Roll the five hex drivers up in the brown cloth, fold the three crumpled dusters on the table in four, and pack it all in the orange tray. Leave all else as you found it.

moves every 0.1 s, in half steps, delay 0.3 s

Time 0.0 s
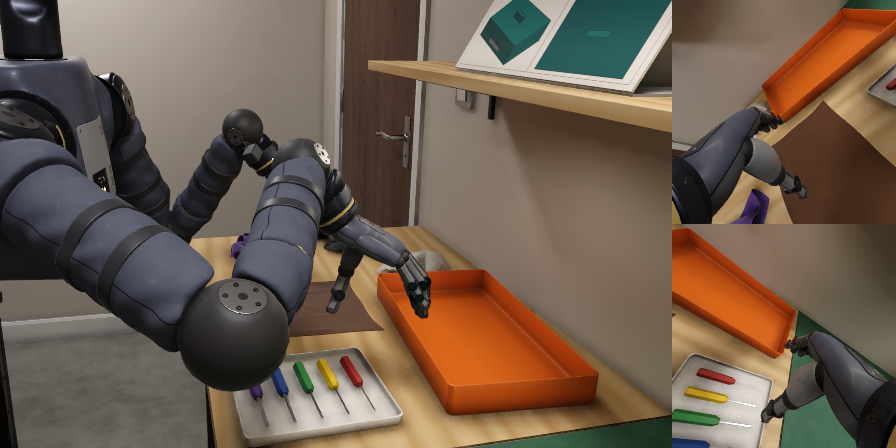C516 R517589460500600500599500511096t515488623i521606624m504606625r487607622l472604602e482561379 L486591544500600500401500489096t515512623i521394624m504394625r487393622l472396602e416601572

hold
R500494500 L500494500
R500482500e500482500 L500482500e500482500
R500466500e500466500 L500466500e496464500
R500454500e500454500 L498454500e500454500
R498446500e502452502 L498446500e512454501
R500450500e502456502 L500450500e508456501
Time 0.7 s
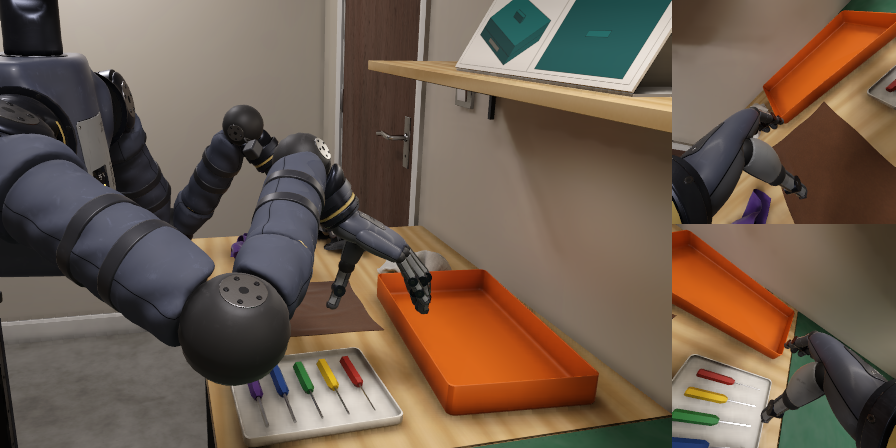C516 R518585460500600500599500511096t515488623i521606624m504606625r487607622l472604602e483558379 L486587544500600500401500489096t515512623i521394624m504394625r487393622l472396602e417597572

R500454500e500456500 L502456500e504456500
R500460500e500458500 L500460500e498458500
R500458500e500458500 L498458500e498458500
R498464500e498460500 L498462500e494460500
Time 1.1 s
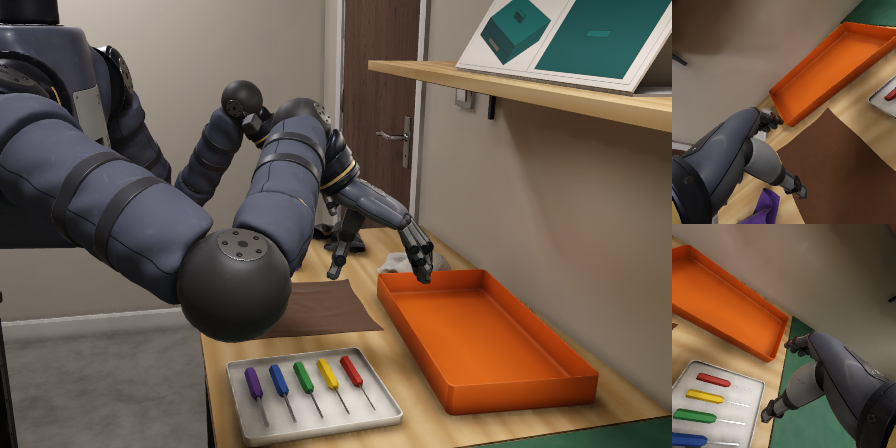C516 R517574460500600500599500511096t515488623i521606624m504606625r487607622l472604602e483548380 L486576545500600500401500489096t515512623i521394624m504394625r487393622l472396602e418587572

R500474500e496466498 L500474498e486464499
R500488500 Le488480499
L500498500
hold
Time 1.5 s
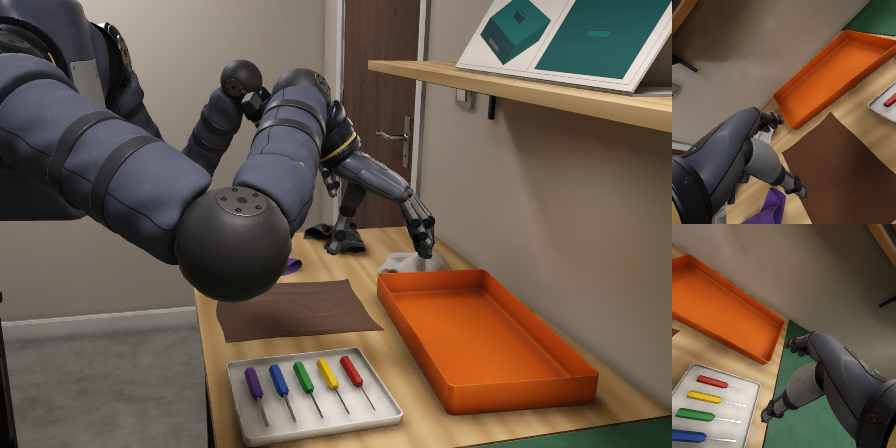C516 R517566460500600500599500511096t515488623i521606624m504606625r487607622l472604602e483539379 L486569544500600500401500489096t515512623i521394624m504394625r487393622l472396602e417579572

hold
hold
hold
B500500496
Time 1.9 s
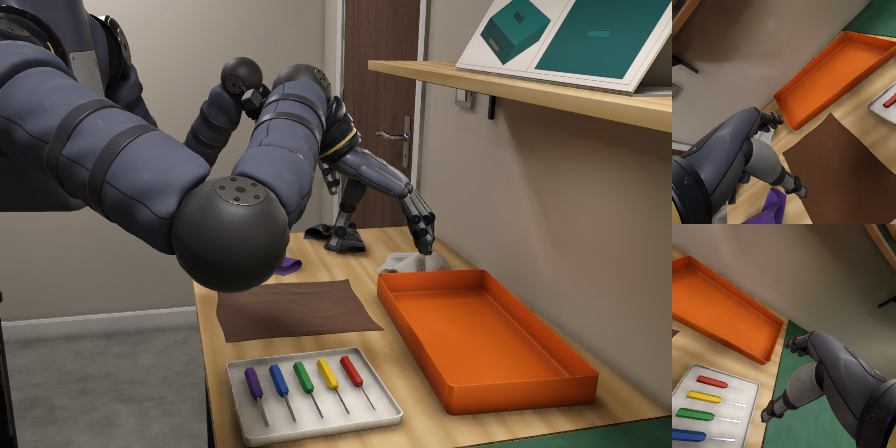C516 R517566460500600500599500511096t515488623i521606624m504606625r487607622l472604602e482539379 L486569544500600500401500489096t515512623i521394624m504394625r487393622l472396602e416578572

R500500500 B500500489
B500500480
B500500473
R500500496 B500500466
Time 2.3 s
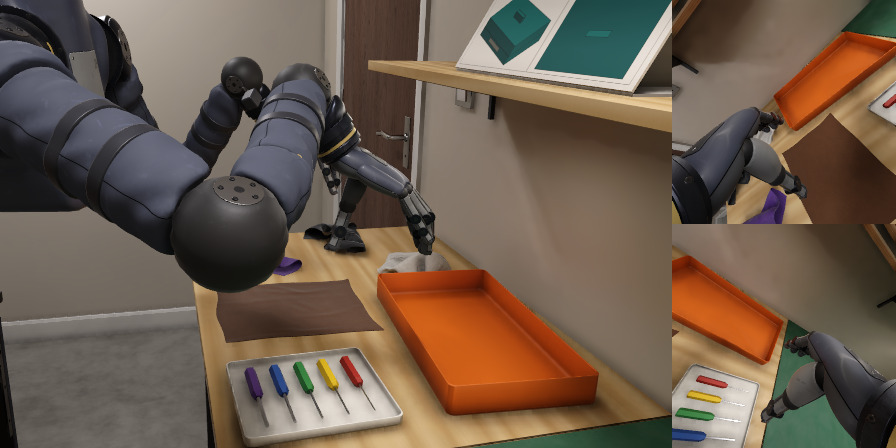C516 R517566459500600500599500510096t515488623i521606624m504606625r487607622l472604602e481539378 L487568543500600500401500490096t515512623i521394624m504394625r487393622l472396602e418578572

L500500498 B500500459
L500500498 B500500452
R498500498 B500500447
L500498498 B500500441
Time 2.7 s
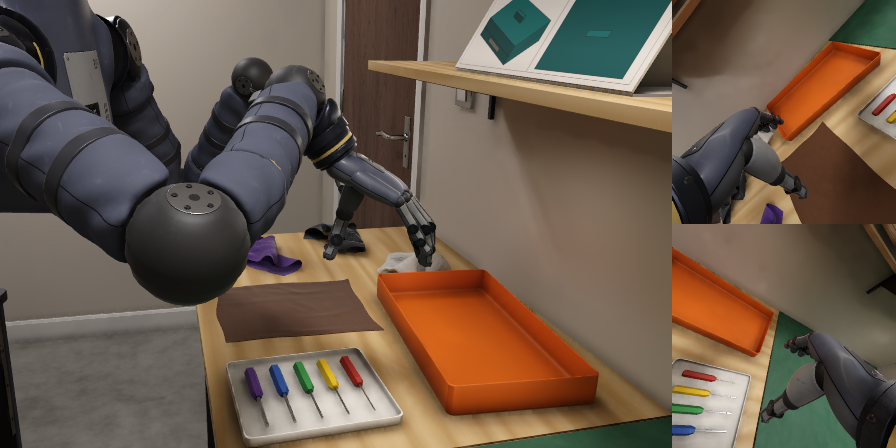C516 R516566446500600500600500500096t515488623i521606624m504606625r487607622l472604602e472539370 L494568534500600500400500500096t515512623i521394624m504394625r487393622l472396602e427578569

B500500436
B500500431
B500500427
B500500423
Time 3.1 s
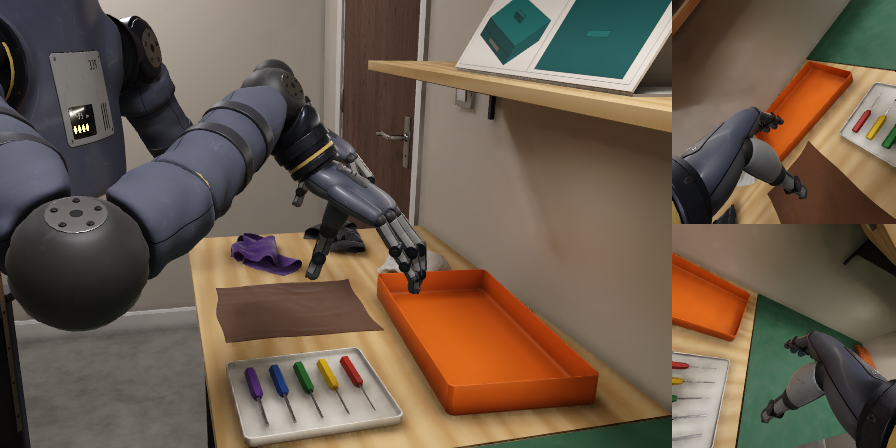C516 R509566425500600500599500483096t515488623i521606624m504606625r487607622l472604602e453539357 L503568515500600500401500517096t515512623i521394624m504394625r487393622l472396602e444578561

L500500498 B500500420
B500500417
B500500416
B500500415
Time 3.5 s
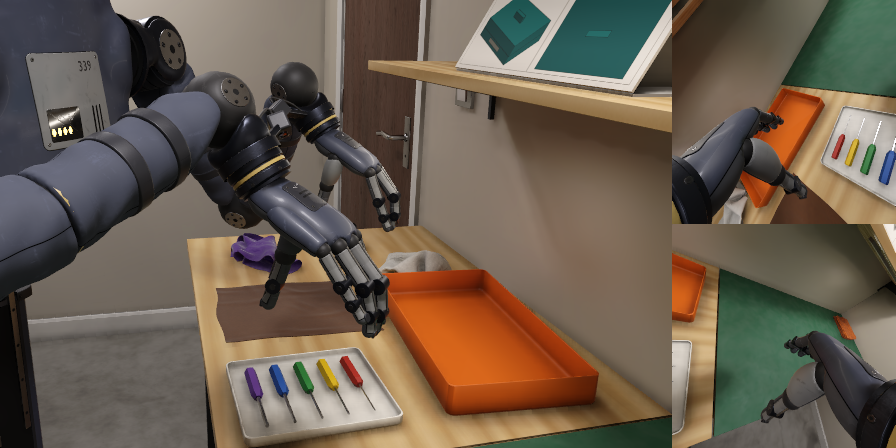C516 R496566399500600500592500461096t515488623i521606624m504606625r487607622l472604602e426539346 L510568488500600500408500539096t515512623i521394624m504394625r487393622l472396602e463578546

R498498500 B500500415
B500500415
B500500416
B500500417
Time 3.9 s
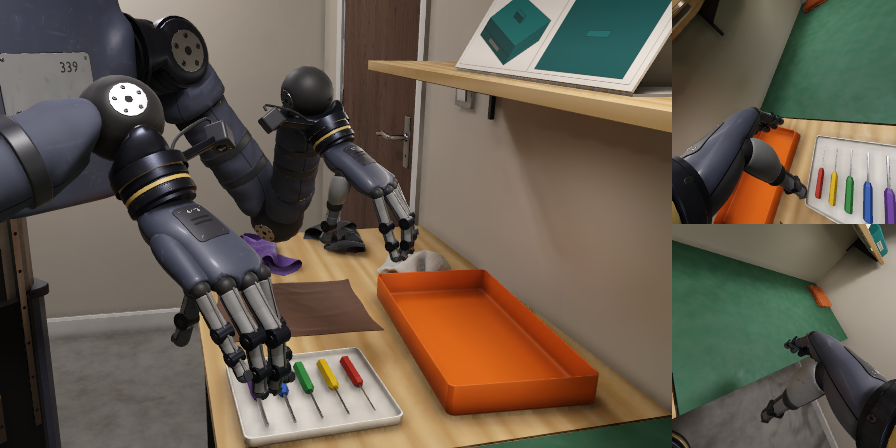C516 R475566375500600500580500439096t515488623i521606624m504606625r487607622l472604602e394539341 L511569457500600500420500560096t515512623i521394624m504394625r487393622l472396602e480578526

B500500420
B500500423
B500500427
B500500432
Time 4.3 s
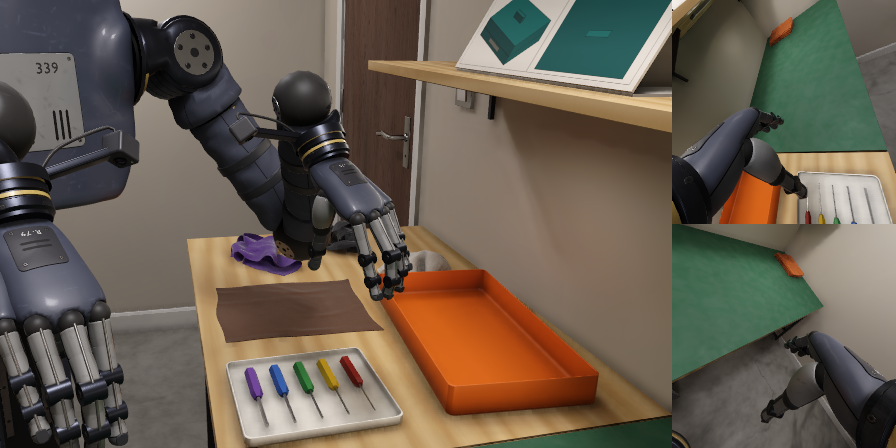C516 R449566357500600500562500422096t515488623i521606624m504606625r487607622l472604602e362539344 L504568428500600500438500578096t515512623i521394624m504394625r487393622l472396602e491578502

B500500437
R502500500 L502500502 B500500442
B500500448
B500500454
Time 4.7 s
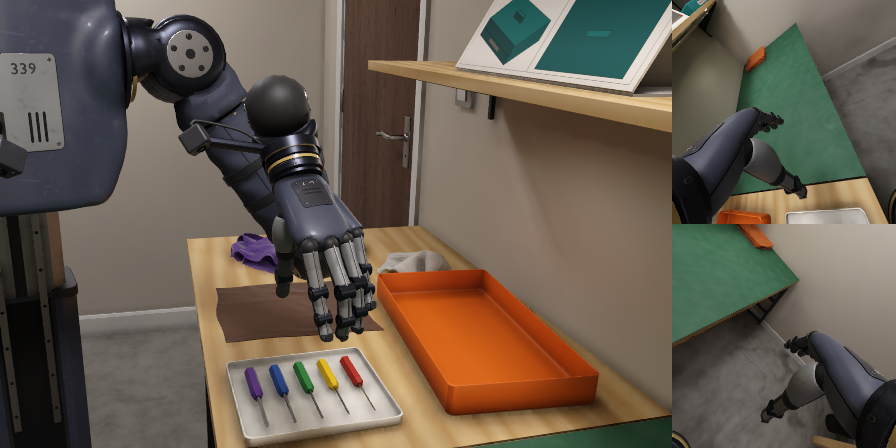C516 R424566348500600500545500411096t515488623i521606624m504606625r487607622l472604602e337539353 L493568406500600500455500589096t515512623i521394624m504394625r487393622l472396602e495578481

B500500461
R502500502 B500500468
B500500475
L502500502 B500500482
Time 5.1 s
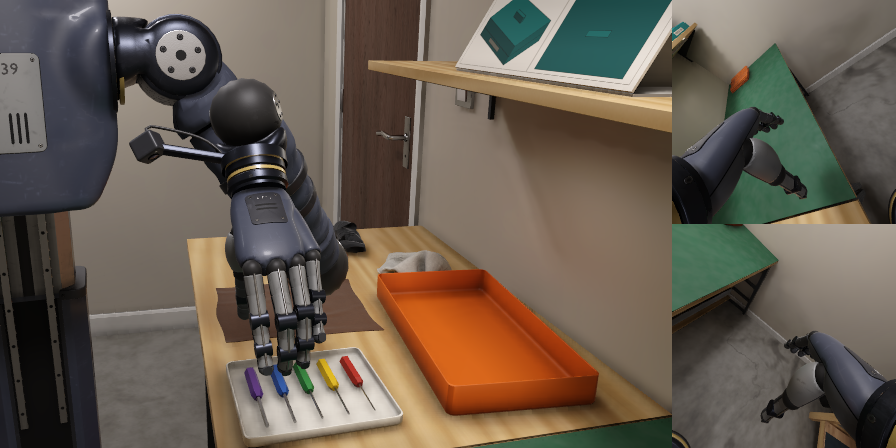C516 R407566344500600500532500405096t515488623i521606624m504606625r487607622l472604602e321539361 L483569392500600500468500595096t515512623i521394624m504394625r487393622l472396602e496578466

R502500500 B500500490
B498500497
B489500500
B476500500
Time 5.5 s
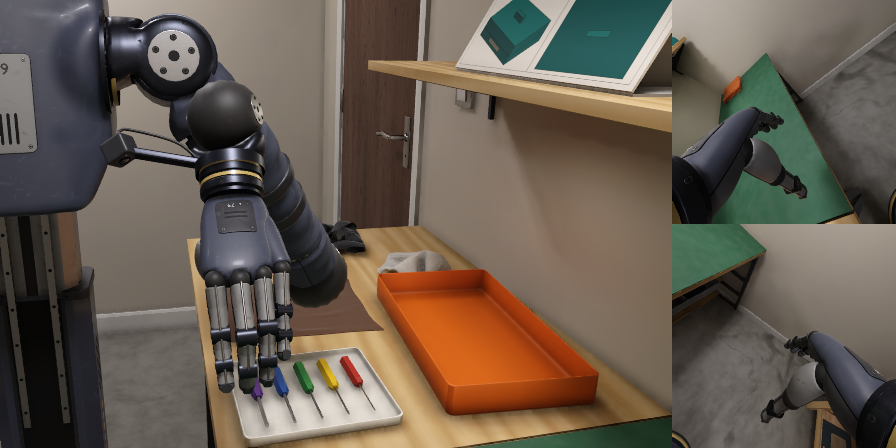C516 R400566343500600500526500404096t515488623i521606624m504606625r487607622l472604602e315539366 L479569387500600500473500596096t515512623i521394624m504394625r487393622l472396602e496578460

L497496508 B462500500
B451500500
R497494510 B443500499
L500498504 B439500499
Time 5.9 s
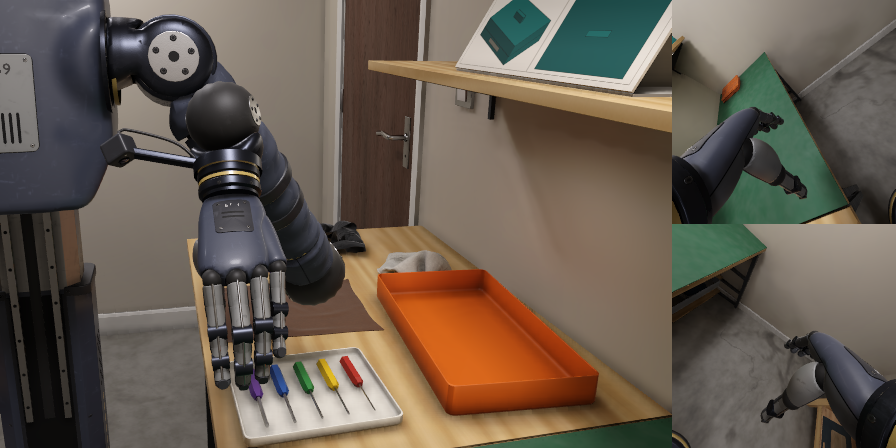C516 R398567351500600501526501404096t515488623i521606624m504606625r487607622l472604602e312539374 L477569395500600501474499596096t515512623i521394624m504394625r487393622l472396602e493578469

B438500499
B441500499
B447500499
B457500500
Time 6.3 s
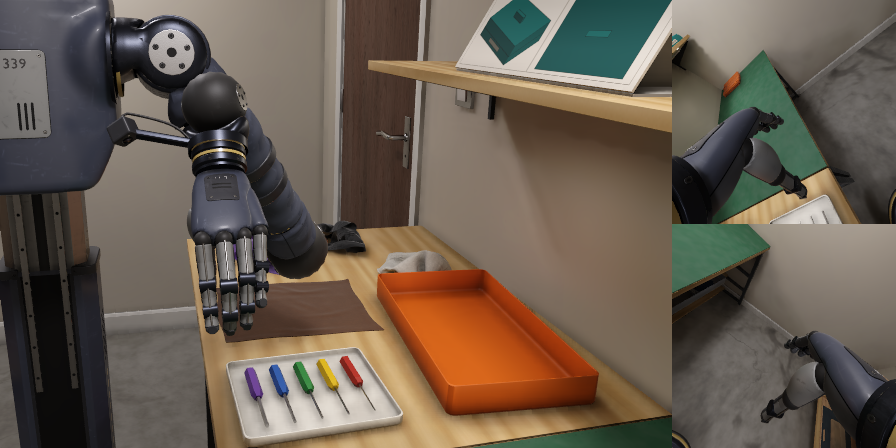C516 R391566377500600500526500403096t515488623i521606624m504606625r487607622l472604602e306539399 L469568420500600500474500596096t515512623i521394624m504394625r487393622l472396602e486578494

B469500500
B483500500
B495500501
B501500506
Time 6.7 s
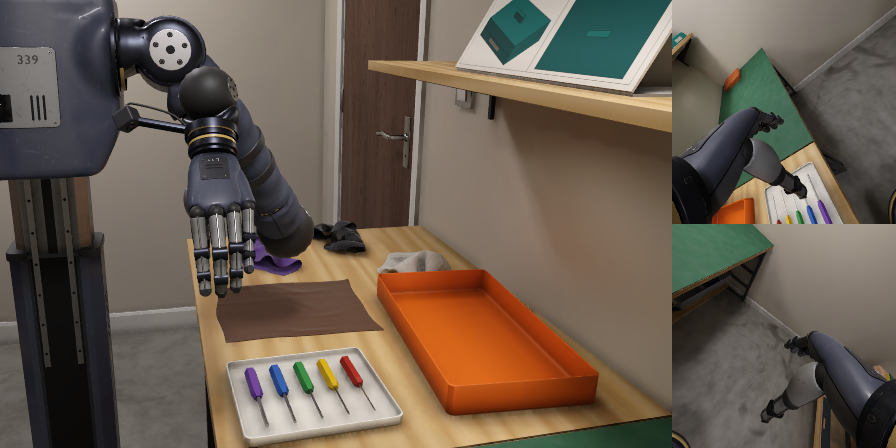C516 R385566396500600500526500403096t515488623i521606624m504606625r487607622l472604602e301539418 L464568440500600500474500597096t515512623i521394624m504394625r487393622l472396602e481578512

B501500514
B500500522
R502496506 L502498506 B500500529
L502498506 B500500535
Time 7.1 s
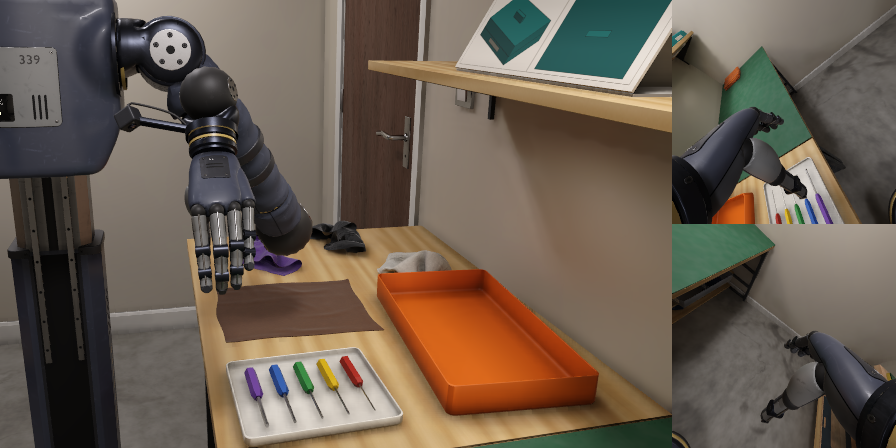C516 R387567396500600500528500404096t515488623i521606624m504606625r487607622l472604602e302539417 L465569441500600500472500596096t515512623i521394624m504394625r487393622l472396602e481578515

B500500541
B500500547
R502500500 B500500553
B500500559
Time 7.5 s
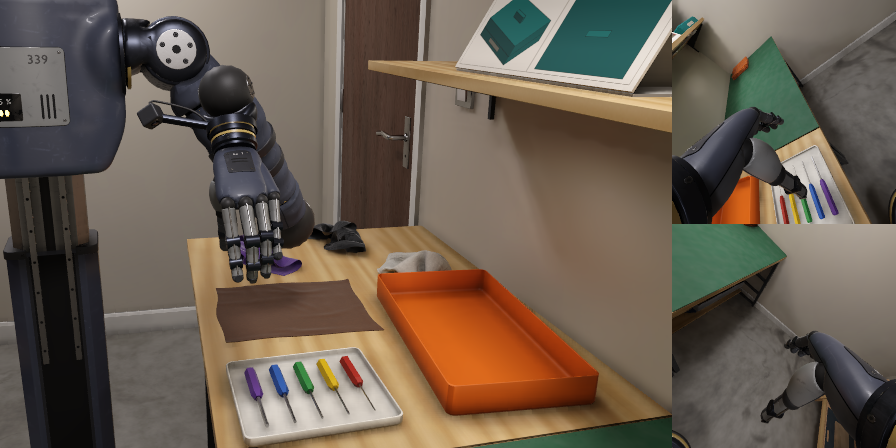C516 R400566398500600500537500407096t515488623i521606624m504606625r487607622l472604602e313539411 L473568451500600500463500593096t515512623i521394624m504394625r487393622l472396602e482578526

B500500564
L502500502 B500500568
B500500572
R500500500 B500500576
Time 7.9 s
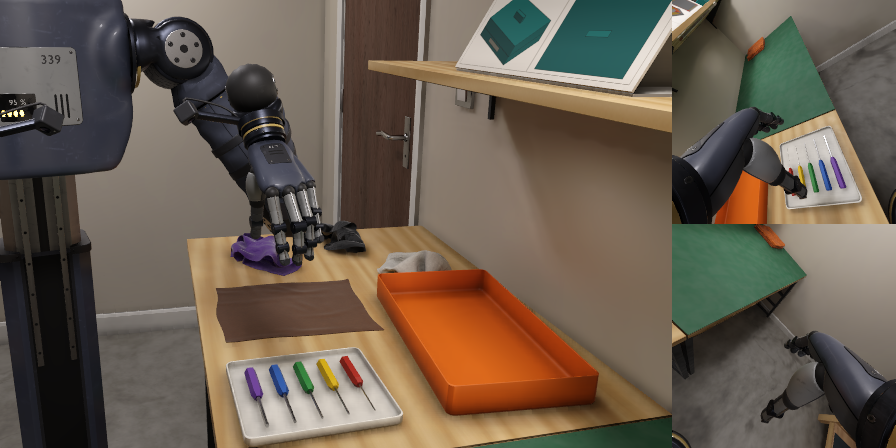C516 R421566404500600500552500415096t515488623i521606624m504606625r487607622l472604602e334539401 L484568469500600500447500585096t515512623i521394624m504394625r487393622l472396602e480578543

B500500579
B500500582
B500500584
R500500500 B500500585
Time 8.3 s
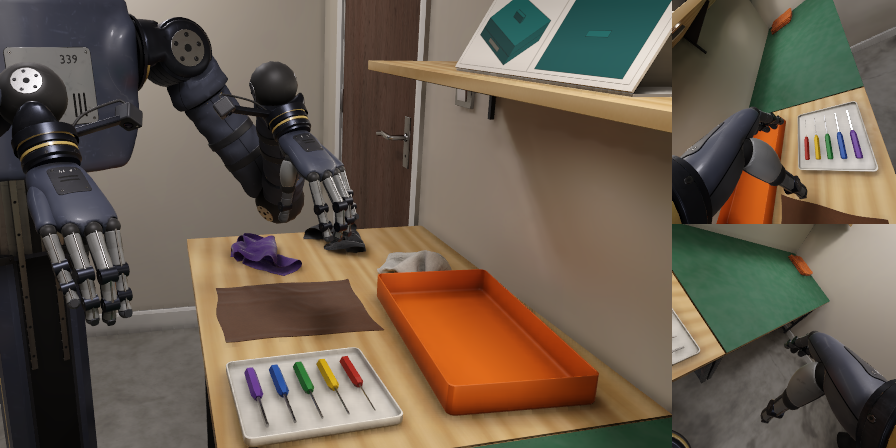C516 R447566417500600500570500429096t515488623i521606624m504606625r487607622l472604602e362539395 L494568494500600500430500571096t515512623i521394624m504394625r487393622l472396602e472578566

B500500586
B500500586
B500500586
B500500585
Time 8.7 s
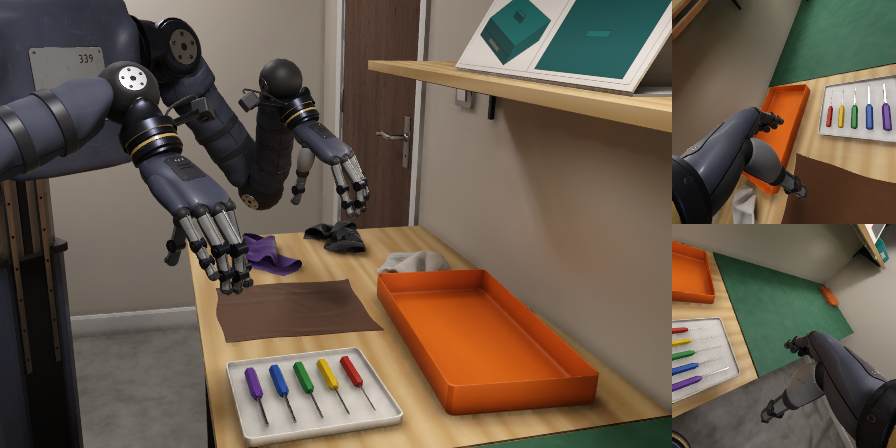C516 R471566438500600500586500449096t515488623i521606624m504606625r487607622l472604602e394539395 L497568524500600500414500551096t515512623i521394624m504394625r487393622l472396602e459578589

B500500583
B500500581
B500500578
B500500574
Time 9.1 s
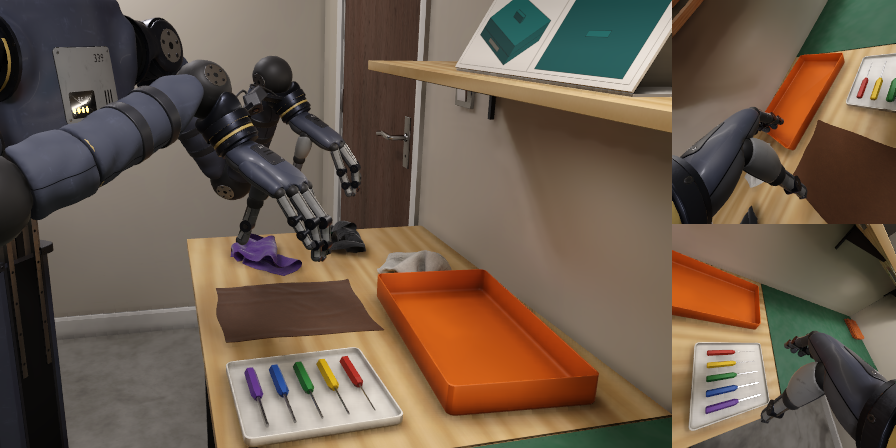C516 R489566465500600500596500472096t515488623i521606624m504606625r487607622l472604602e426539404 L493568555500600500404500528096t515512623i521394624m504394625r487393622l472396602e439578607

B500500570
B500500566
B500500561
B500500555
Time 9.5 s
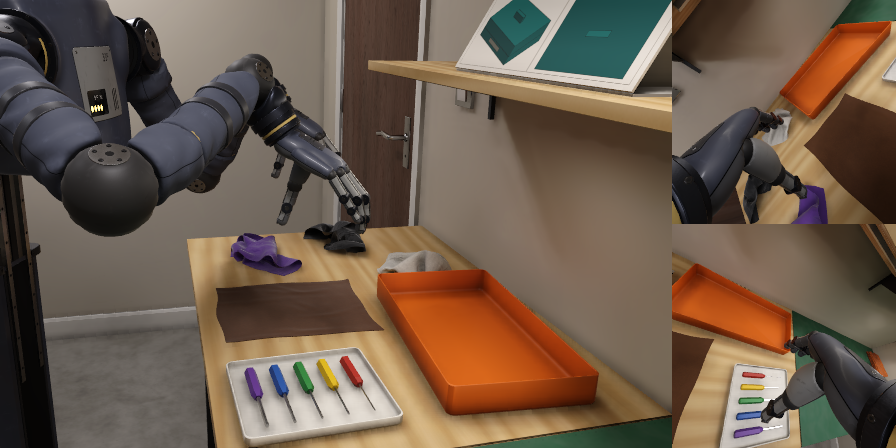C516 R499566491500600500600500494096t515488623i521606624m504606625r487607622l472604602e451539418 L483568580500600500400500506096t515512623i521394624m504394625r487393622l472396602e419578619

B500500549
L500500498 B500500544
R500500498 B500500537
B500500531
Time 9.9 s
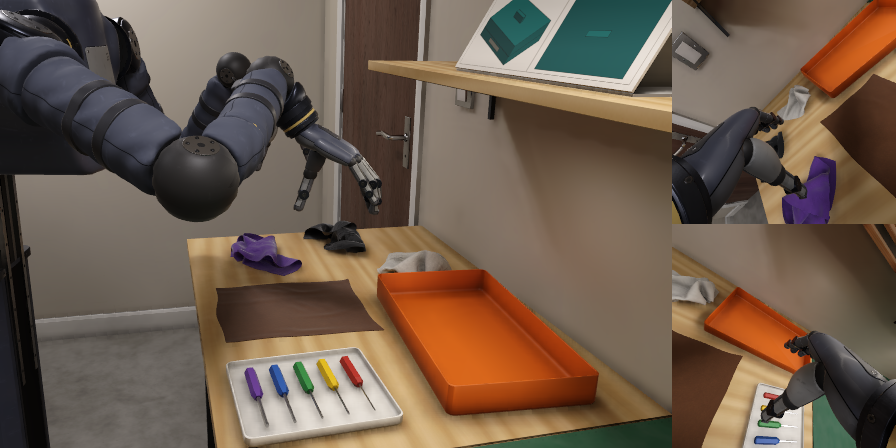C516 R503566513500600500599500511096t515488623i521606624m504606625r487607622l472604602e468539432 L472568597500600500401500489096t515512623i521394624m504394625r487393622l472396602e402578625

B500500524
R498500498 B500500517
R498500496 L502500498 B500500509
hold
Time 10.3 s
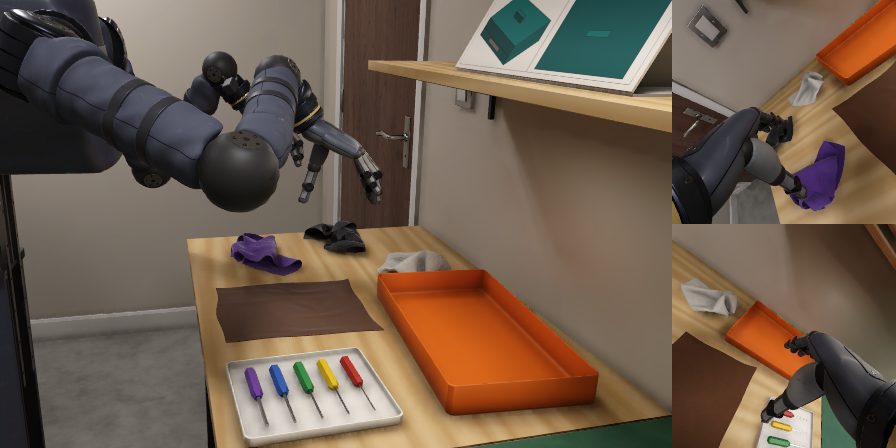C516 R503566525500600500598500520096t515488623i521606624m504606625r487607622l472604602e476539441 L464568606500600500402500480096t515512623i521394624m504394625r487393622l472396602e392578627

L500498498
hold
hold
L500500500
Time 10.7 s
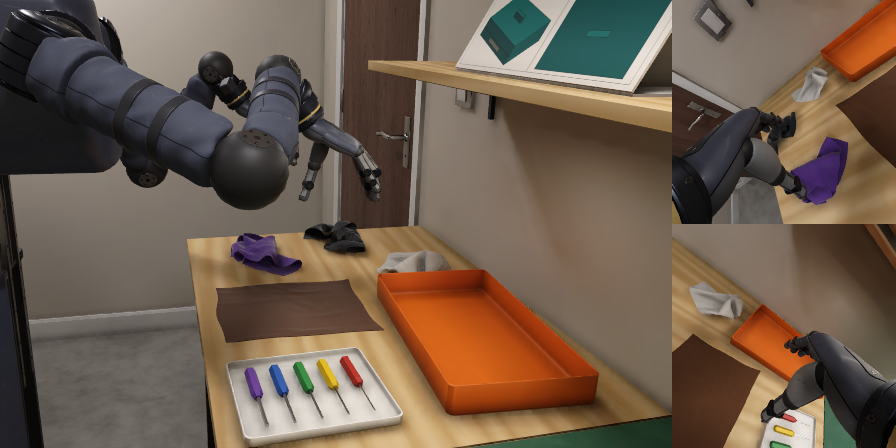C516 R503566526500600500598500522096t515488623i521606624m504606625r487607622l472604602e477539442 L463568607500600500402500478096t515512623i521394624m504394625r487393622l472396602e391578627

hold
hold
R496502494t500506501i500494501m500493500r500493500l500495503
R493506489t500512501i500488501m500488500r500488500l500491505
R489514479t500512501i500487501m500488500r500488500l500491504
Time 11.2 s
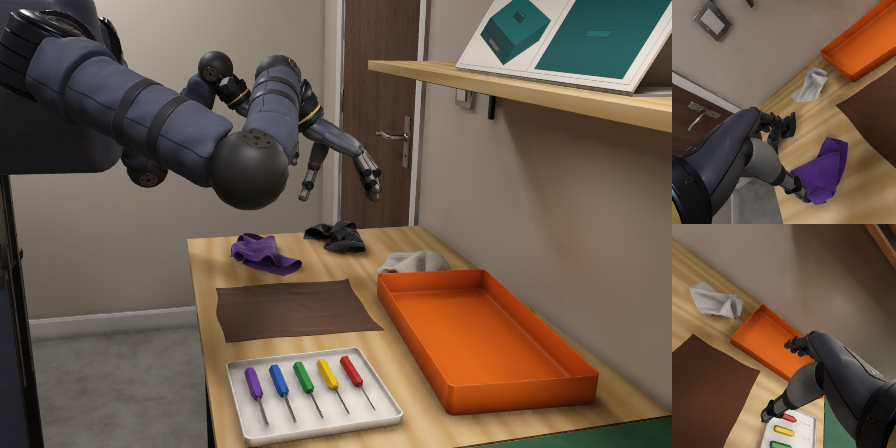C516 R503566526500600500598500522096t515488623i521606624m504606625r487607622l472604602e477539442 L463568607500600500402500478096t515512623i521394624m504394625r487393622l472396602e391578627

R484520469500498500500t500512500i500488500m500488500r500488500l501490504
R477528454t500512500i500489500m500488500r500488500l501492503
R472532446500498500500t500512500i500489500m500488500r500488500l500487502
R470536442t500512500i500489500m500488500r500488500l500486501
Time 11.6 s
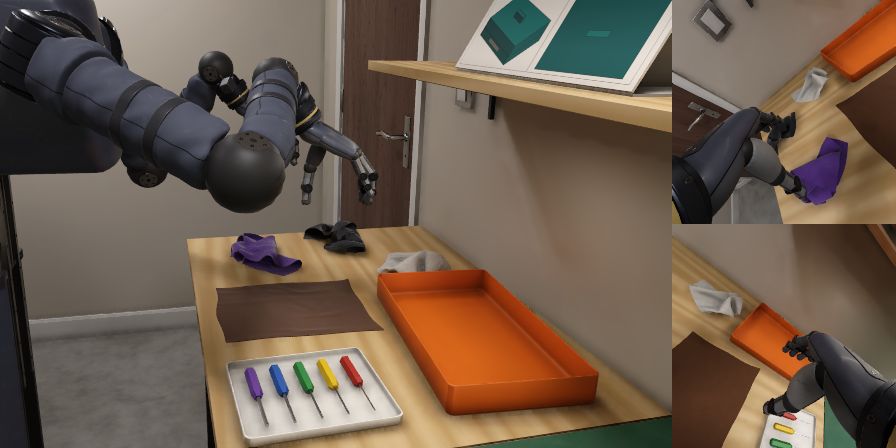C516 R502568523500600500598500522078t515500624i521593626m504594625r488594622l472595607e474540438 L463568607500600500402500478096t515512623i521394624m504394625r487393622l472396602e391578627

R468538440500498500500t500511500i500488500m500488500r500488500l500489500
R468538440t500510500i500488500m500488500r500488500l500491499
R468538440500498500500t500509500i500494500m500493500r500495500l500495500
R468538440500498500500t500508500i500494500m500495500r500495500l500496500
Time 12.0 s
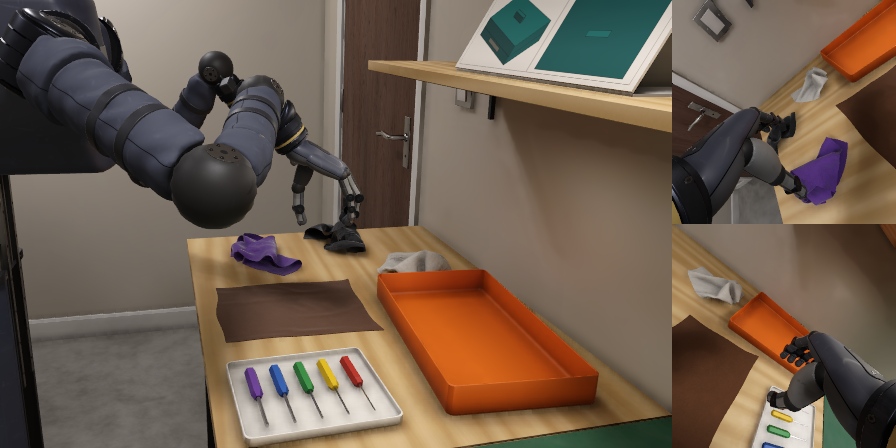C516 R496575512500600500597500523049t515514624i521578626m504579625r488579622l472579610e465541424 L463568607500600500402500478096t515512623i521394624m504394625r487393622l472396602e391578627

R468538440t500503500m500496500r500497500l500496500
R468536440500498500500t500502499i500497499m500498499
R468536442500496500500t501512497i500493498m500496499
R468538440t500501500i500501500m500499500r500499500
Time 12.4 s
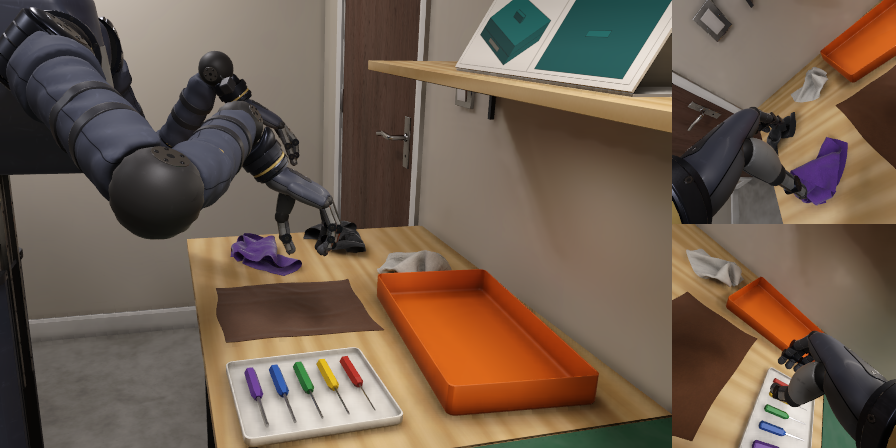C516 R489584499500600500597500525028t515525625i521568626m504569625r488570622l472572609e453538410 L463568607500600500402500478096t515512623i521394624m504394625r487393622l472396602e391578627

R468538440i500502501m500500501
R468538440500498500500
R468538442
R470540442500498502500
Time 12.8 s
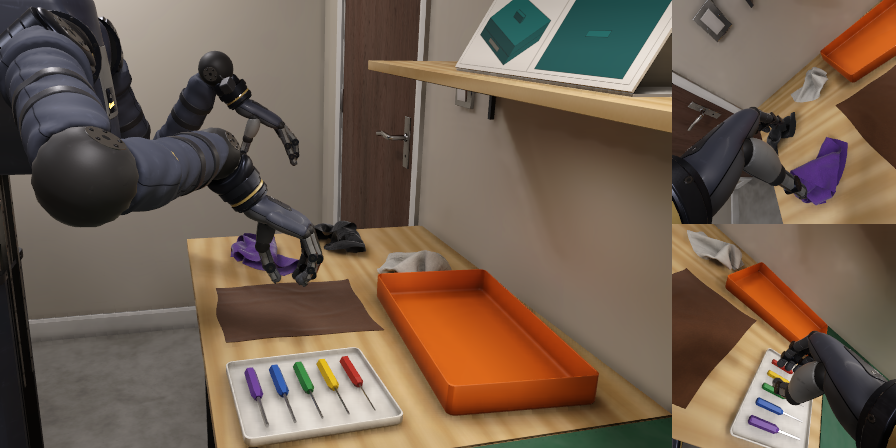C516 R483592486500600500596500526020t515531623i521565625m504566625r488568622l472569609e440529399 L463568607500600500402500478096t515512623i521394624m504394625r487393622l472396602e391578627

R474542446
R481550461500498500500
R488556477
R495554490
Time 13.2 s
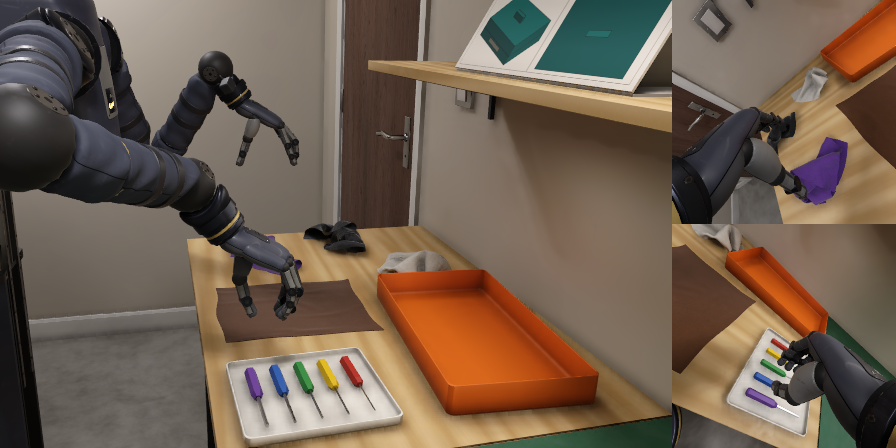C516 R476600473500600500596500528025t515527624i521567626m504567626r488567622l472569609e430520394 L463568607500600500402500478096t515512623i521394624m504394625r487393622l472396602e391578627

R498546496
R500532500
R500518500
R500508502
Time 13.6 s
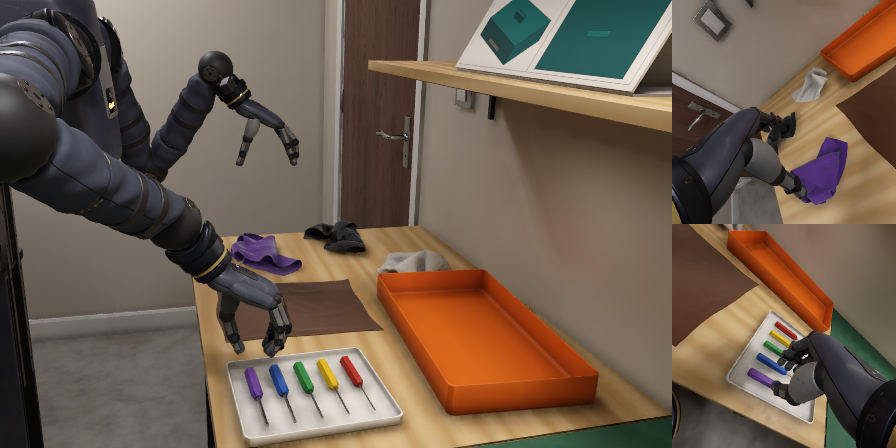C516 R474611468500600500596500529025t515527624i521567626m504567626r488567622l472569609e430523394 L463568607500600500402500478096t515512623i521394624m504394625r487393622l472396602e391578627

hold
R500500500
hold
hold
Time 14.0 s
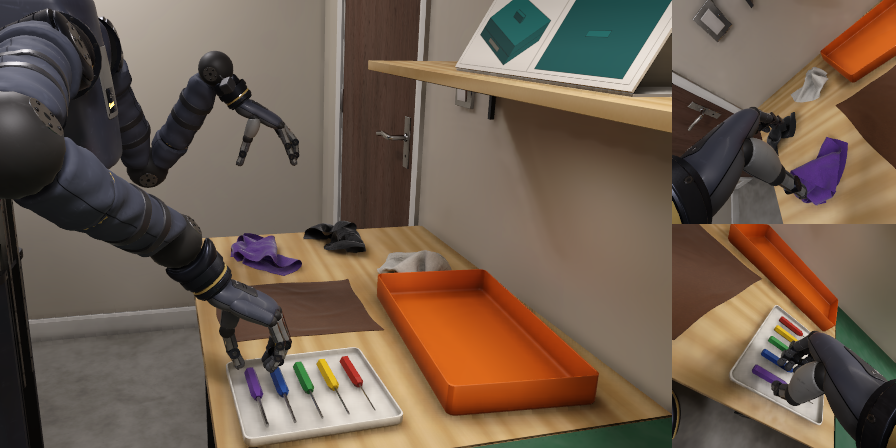C516 R474615468500600500596500529025t515527624i521567626m504567626r488567622l472569609e431525395 L463568607500600500402500478096t515512623i521394624m504394625r487393622l472396602e391578627

R500506500
R500512500
R500518500
R500522500
R498524500
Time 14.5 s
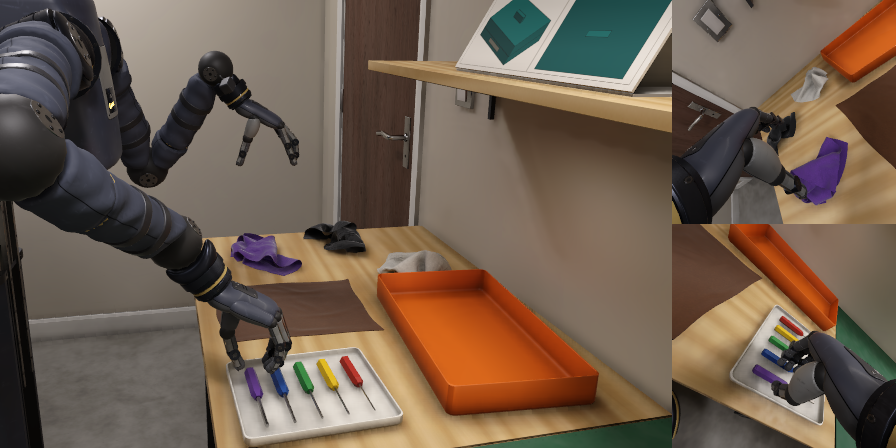C516 R474616468500600500596500529025t515527624i521567626m504567626r488567622l472569609e431526395 L463568607500600500402500478096t515512623i521394624m504394625r487393622l472396602e391578627

R498524498
R498520500e510510507
R500516500
hold
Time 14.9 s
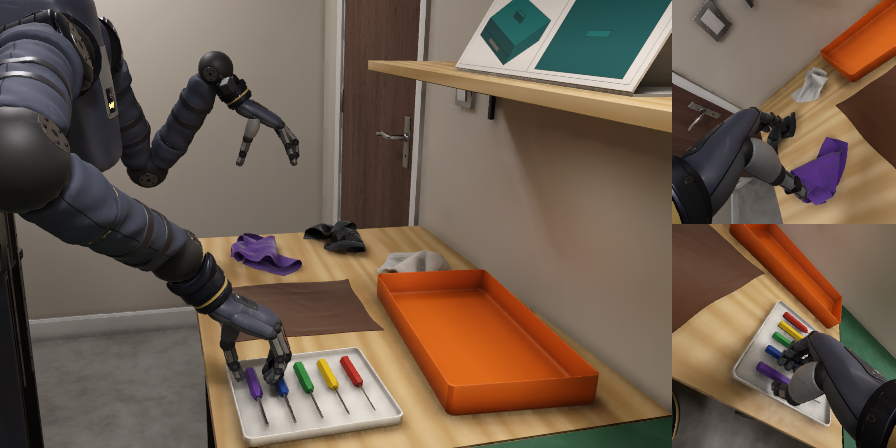C516 R474621468500600500596500529025t515527624i521567626m504567626r488567622l472569609e431529396 L463568607500600500402500478096t515512623i521394624m504394625r487393622l472396602e391578627

R498508500
Rm500502501
Rm500503501
Rt500504500i500495500m500497501r500496500l500496500
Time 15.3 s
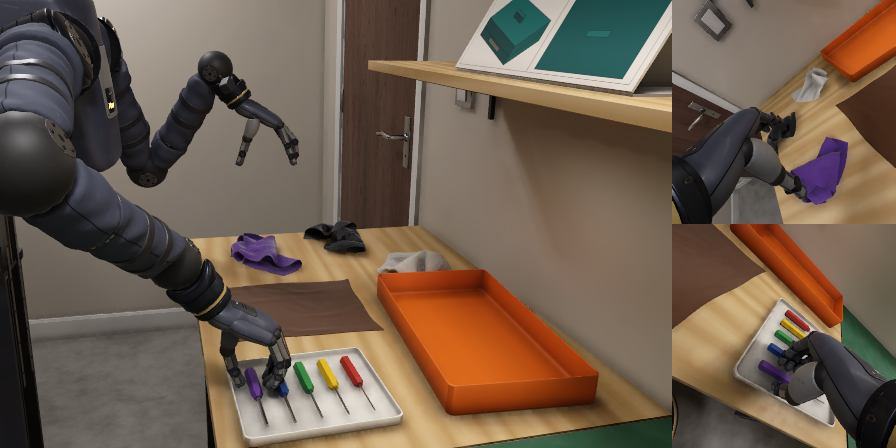C516 R474622468501600500596499529024t515527624i521567626m504565625r488567622l472569609e432529396 L463568607500600500402500478096t515512623i521394624m504394625r487393622l472396602e391578627

Rt500505500i500494499m500496500r500495500l500495500
Ri500494499r500495500l500495500
Rt500504500i500494500m500496500r500495500l500495500
Rt500504500i500496500m500498501r500495500l500495500
Rt500502499i500501500m500503501r500495500l500495500
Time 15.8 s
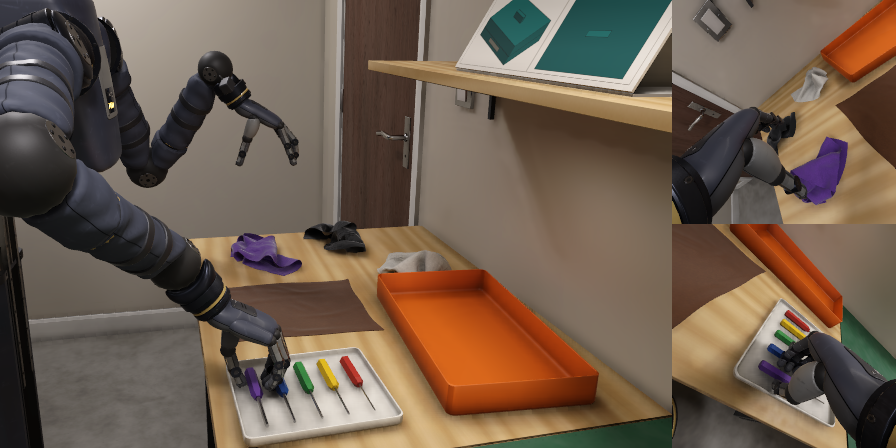C516 R474623468501600500596499529016t515531624i521562625m504560624r488563622l472565609e432529396 L463568607500600500402500478096t515512623i521394624m504394625r487393622l472396602e391578627

Rt501507498i500499499m500502501
Rm500501500
Rt500507498i500497499m500497499l500498500
Rr500498499
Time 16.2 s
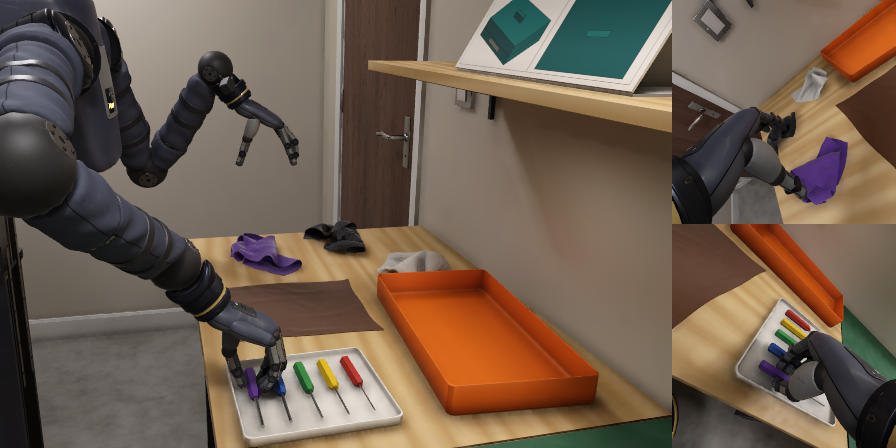C516 R474623468501600500596499529013t515532624i521560625m504560625r488558622l472559609e432529396 L463568607500600500402500478096t515512623i521394624m504394625r487393622l472396602e391578627

hold
hold
R502498500
R502492498
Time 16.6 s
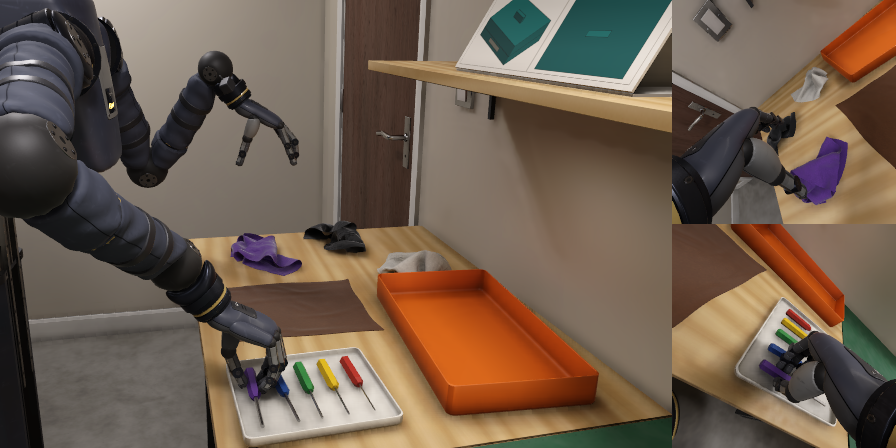C516 R474623468500600500596500529012t515533624i521560625m504559625r487557622l472557609e432529396 L463568607500600500402500478096t515512623i521394624m504394625r487393622l472396602e391578627

R502480500
R500468500
R500458504i500498500m500500501r500501500l500503500
R499452508t501503500m500500501
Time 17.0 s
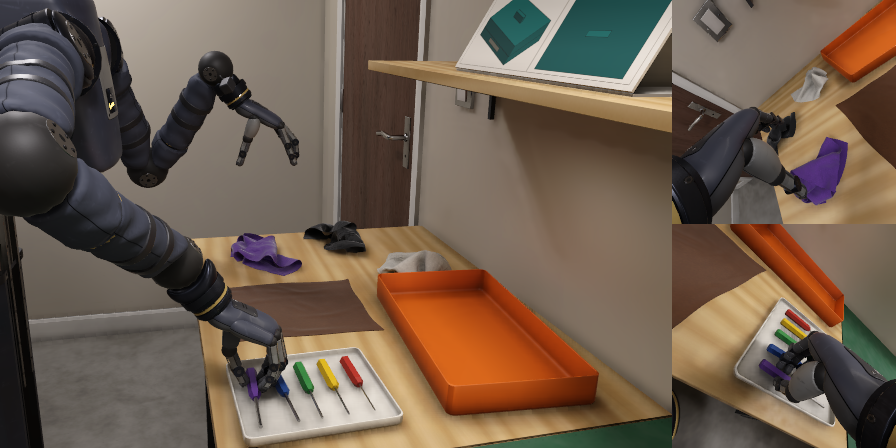C516 R474621468500600500596500529007t515536623i521558624m504558624r487556621l472557609e432528396 L463568607500600500402500478096t515512623i521394624m504394625r487393622l472396602e391578627

R498458524t500497502i500500501r500502501
R501470542t500499501
R502484560t500506498i500496499m500497499r500501500
R501494568500502500500t500501500i500499500m500499500
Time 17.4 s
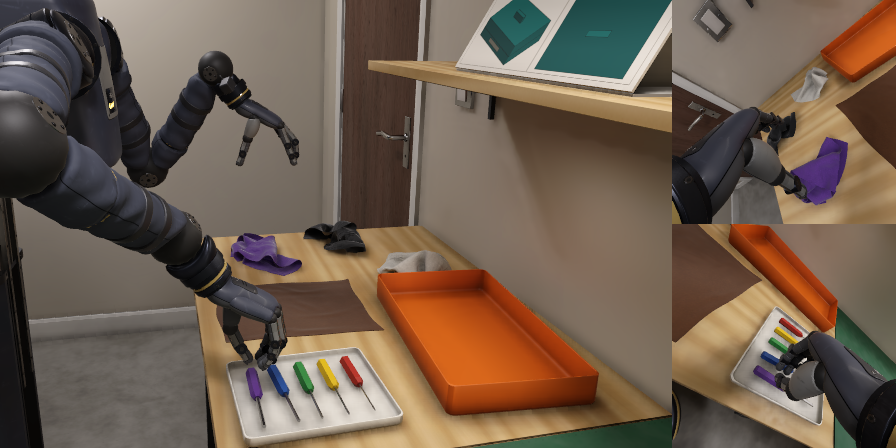C516 R474612471500600500596500529003t516539623i521557625m504558625r487557621l472560609e432524395 L463568607500600500402500478096t515512623i521394624m504394625r487393622l472396602e391578627

R501500548t500497501i500501500m500500501
R499500520
R500500502m500501500
hold
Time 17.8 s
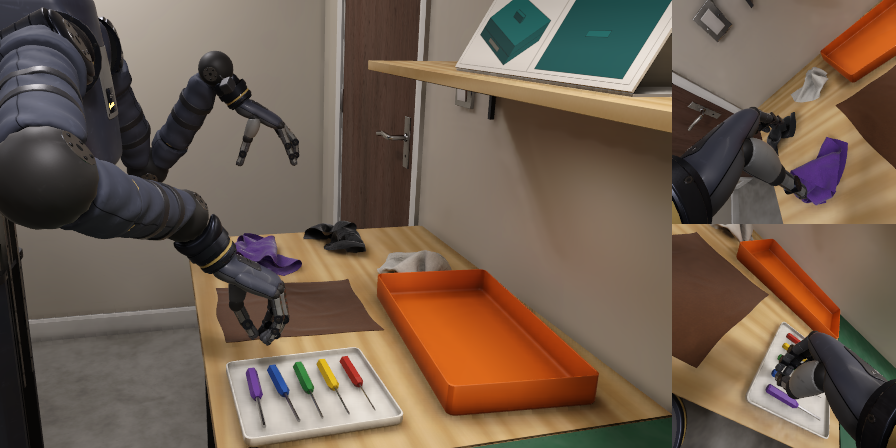C516 R474610483500600500596500528001t515540623i521556625m504556625r487558621l472560609e437535400 L463568607500600500402500478096t515512623i521394624m504394625r487393622l472396602e391578627

R500500498t500494501i500506501m500506500r500506500l501506500
R499504490t500491500i500508500m500508500r500508500l500508500
R498508478i500507500m500507500r500507500l500507500
R499512464500502500500t500496500
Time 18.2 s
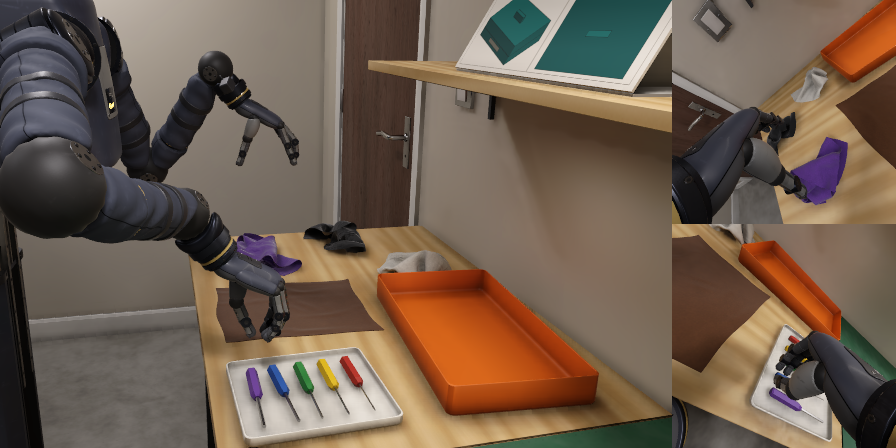C516 R474610483500600500596500528008t515535624i521558625m504558625r487559621l472561609e437535400 L463568607500600500402500478096t515512623i521394624m504394625r487393622l472396602e391578627

R499514456
R499516454500502500500
R499520456
R500526466500502500500
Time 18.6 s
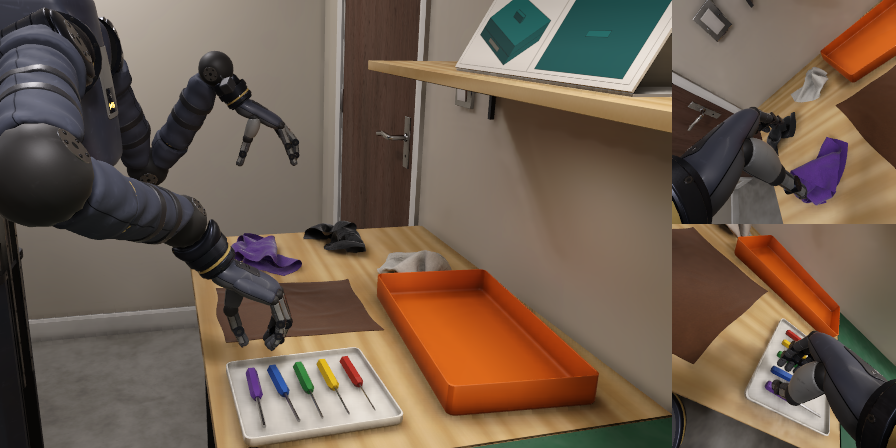C516 R474612476500600500596500527022t515528624i521565625m504565625r487566621l472568609e434530397 L463568607500600500402500478096t515512623i521394624m504394625r487393622l472396602e391578627

R500532478
R499530490
R500526498
R500514500
